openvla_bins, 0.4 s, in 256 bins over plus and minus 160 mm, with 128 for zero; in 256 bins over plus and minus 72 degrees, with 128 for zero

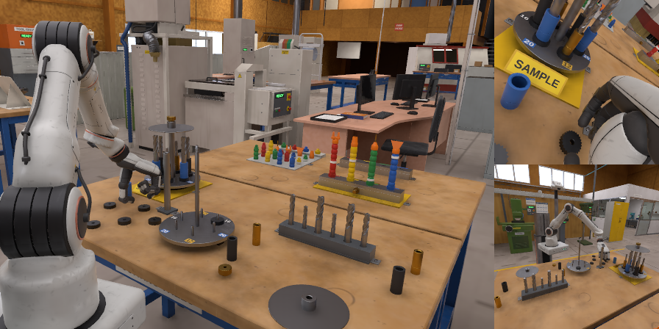R -362 127 1350, -4 96 27, 72 -16 67, 28, tips 23 32 155, 23 101 156, 9 62 106, -14 57 94, -31 56 84. Base. Camera 539, 3 -96 -28

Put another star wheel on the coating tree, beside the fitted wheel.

131 136 131 128 131 128 53 128 128 128 128 128 128 128 128 128 128 128 128 128 128 128 128 128 128
